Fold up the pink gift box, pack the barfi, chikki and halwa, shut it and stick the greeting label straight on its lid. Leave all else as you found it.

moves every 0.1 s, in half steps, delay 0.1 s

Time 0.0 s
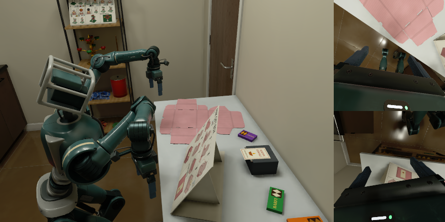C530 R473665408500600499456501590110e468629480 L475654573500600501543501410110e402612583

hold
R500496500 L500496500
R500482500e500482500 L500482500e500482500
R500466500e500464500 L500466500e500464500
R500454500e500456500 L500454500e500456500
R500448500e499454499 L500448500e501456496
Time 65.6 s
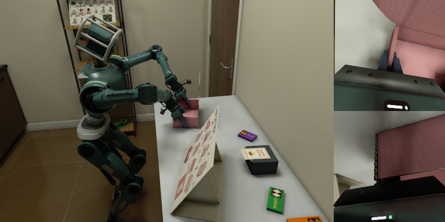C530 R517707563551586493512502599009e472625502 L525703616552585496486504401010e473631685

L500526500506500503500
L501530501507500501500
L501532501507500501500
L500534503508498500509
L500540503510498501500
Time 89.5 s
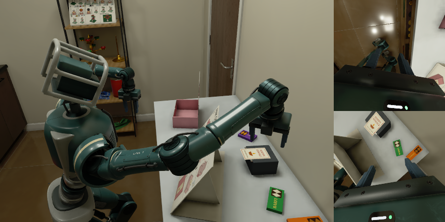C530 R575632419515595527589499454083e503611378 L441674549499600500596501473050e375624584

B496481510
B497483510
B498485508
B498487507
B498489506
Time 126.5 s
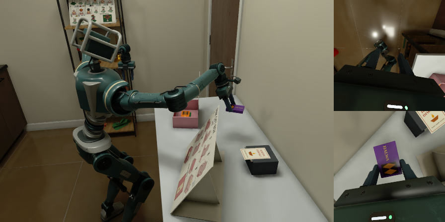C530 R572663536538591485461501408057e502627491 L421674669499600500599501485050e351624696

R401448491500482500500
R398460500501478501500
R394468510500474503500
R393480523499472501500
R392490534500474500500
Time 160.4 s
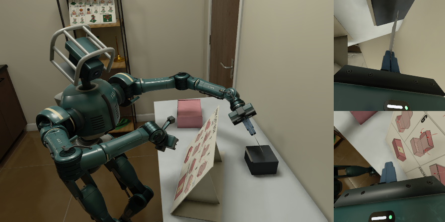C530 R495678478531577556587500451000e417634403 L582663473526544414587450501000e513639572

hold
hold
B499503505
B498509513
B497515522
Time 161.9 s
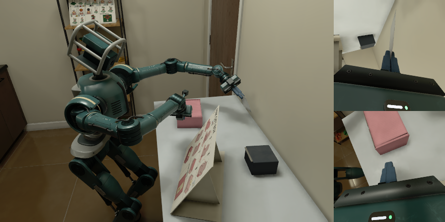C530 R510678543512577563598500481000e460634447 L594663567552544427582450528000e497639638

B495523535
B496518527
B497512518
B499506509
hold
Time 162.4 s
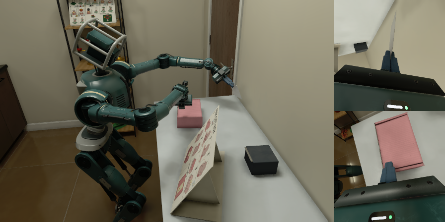C530 R510678569504577564600500494000e472634467 L591663602561543434578450538000e485639661

hold
hold
hold
hold
hold
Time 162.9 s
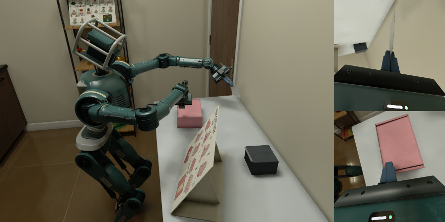C530 R510678569504577564600500494000e472634467 L591663603561544434577450539000e485639661

R504502499 L492500497500502500500
R521508496 L453502482501514496500
R540514494 L414504465501526490500
R550518493 L394502459501528490500
R552520493 L390498457501526490500
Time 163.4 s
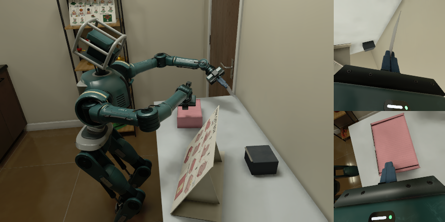C530 R516680569504577564600500494000e473636468 L578664598554542427579446528000e481640668

R552520493 L388494459501524493500
R551518492 L387494460501524493500
R544516493 L390496463501524493500e456492538
R534512494 L388502465501524493500
R518506496 L387514469501526493500
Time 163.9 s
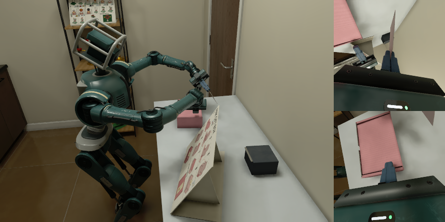C530 R529685567503576564600500494000e477642474 L548663588541539418579440510000e468640680

L388526473503530492500
L408528484501522493500
L429526491500512497500
R500500500 L460516497500506500500
L484508499
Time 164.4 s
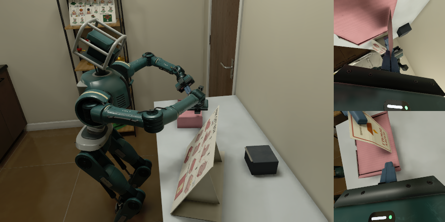C530 R531685567504576564600500494000e477642475 L523670583527538412576436496000e458643688

hold
hold
hold
hold
hold
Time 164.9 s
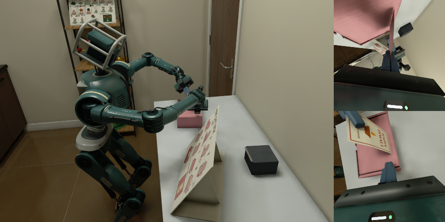C530 R531686567504576564600500494000e477642475 L522670583527538412577436495000e458644688

R501498499
hold
hold
hold
L492512497500500506500
L480524497500500511500
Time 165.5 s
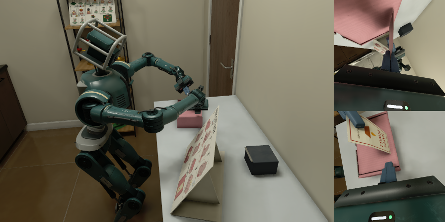C530 R531685566504576564600500494000e477642475 L522670583527539412577436495000e458644688

L477530500501500513500
L479528501501500513500
L480528500501500510500
R500502508 L483528500500500506500
R503504540 L487528501
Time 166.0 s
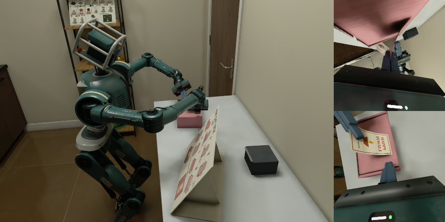C530 R531685566504576564600500494000e477642475 L517677583523542412583444495000e457645689

R504508575 L492526503
R506510593 L494520503
R506512588 L497510500
R503524554 L499504499
R500534517
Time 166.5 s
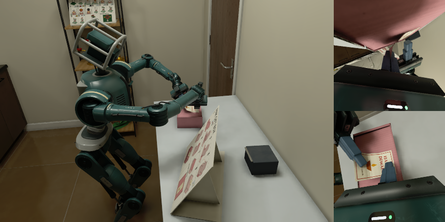C530 R532688587503577564600500494000e483644492 L515683583522542412584445495000e456647689

R501524499
L499500499
R501518496
hold
hold
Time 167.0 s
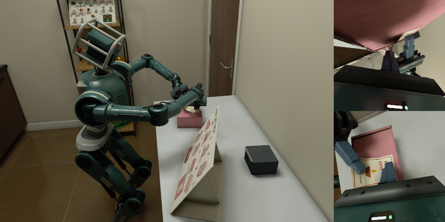C530 R532690587504576565600500494000e483645492 L515683583523542412583445495000e456647689

L504496499500502514514
L507492499500502525500e517486492
L499492499501500527500
L482496499501500524500
L460496503501500516500
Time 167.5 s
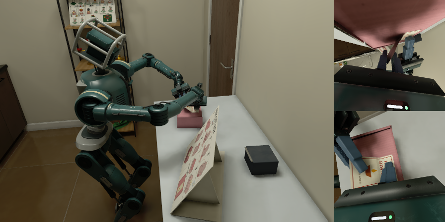C530 R532690587504575565600500494000e483645492 L515682583516545412590457495014e458644688

R500514497 L448490507500500506507
R494500497 L452474514
R486486497 L465458524500500500514
R465482501 L479456535
R449492503 L491460545500500500517
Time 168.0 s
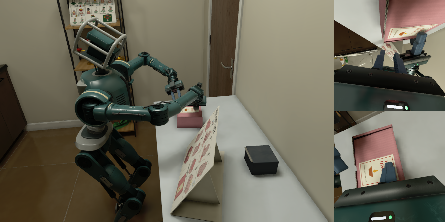C530 R530689587504576565600500494000e482643491 L504676586513547413593464495030e449643692

R460516503 L500464548
R482528501e499502493 L500466548500500500514e480502506
R494522500 L500466548
R496512499 L499466549499500501514
R492498500 L500466548
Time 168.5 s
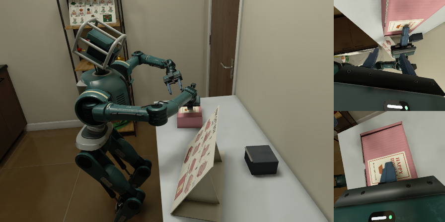C530 R523690588505576565600499494000e481642487 L502665600513547413593464495062e436643696

R482484501 L501468544
R463482503 L500480528
R450496504
R463516503
R483528500 L500500497
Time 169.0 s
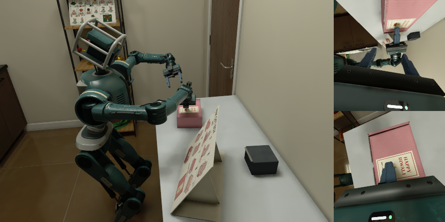C530 R514689588504576564600500494000e480639484 L502660607513546412593464495069e433643697

R493522501
L500500500
R497514500
hold
R497508500499498501510
R496480496499500501508
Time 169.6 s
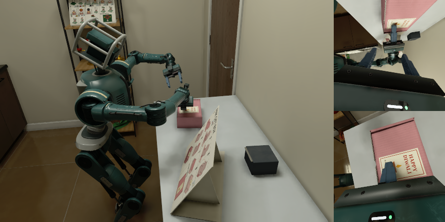C530 R513691588505576565600499494000e480639483 L502660607513546412593464494069e433643697

R496448487499500501517
R500438477
R497454469499500501526
R496464465
R497464463500498500519
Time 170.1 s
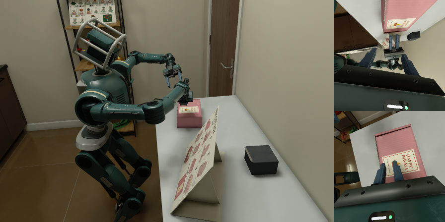C530 R512679582504577564600500494029e478633478 L502660607513546412593464495069e433643697

R497466463
R497466463500500500517
R497466463
R496466465500500500518
R497466466
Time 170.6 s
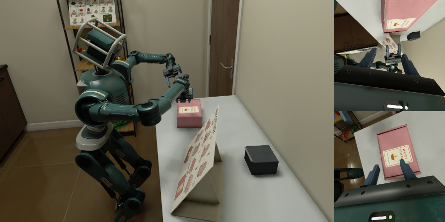C530 R512670572504577564600500494062e473631469 L502660607513546412593464495069e433643697

R499468467
R499480479
hold
hold
hold
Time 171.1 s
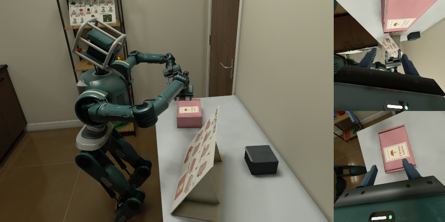C530 R512664567504577564600500494070e471629466 L502660607513546412593464495069e433643697

hold
hold
hold
hold
hold
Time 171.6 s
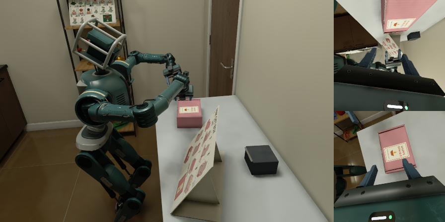C530 R512664567504577564600500494070e471629466 L502660607513546412593464495069e433643697

hold
hold
hold
hold
hold
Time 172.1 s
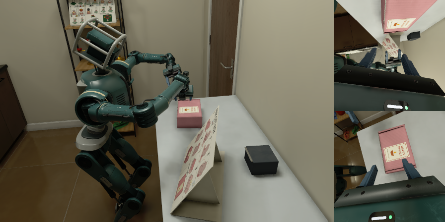C530 R512664567504577564600500494070e471629466 L502660607513546412593464495069e433643697

done
